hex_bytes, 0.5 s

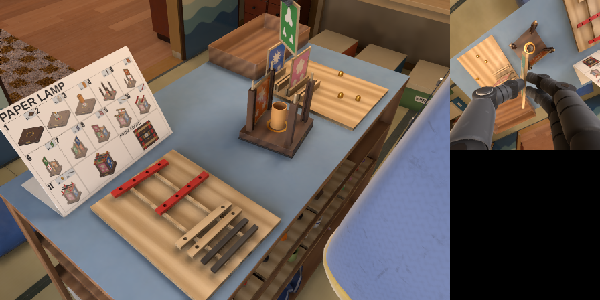R 177 385 1030, -1 100 0, -96 -1 -29, 0, tips 0 -11 176, 15 10 177, -15 10 178. Base. Camera 797, 0 68 74, 100 0 0

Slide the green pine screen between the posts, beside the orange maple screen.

B1EA0D8877F181F38AFFF800800800800800800800800800800800800
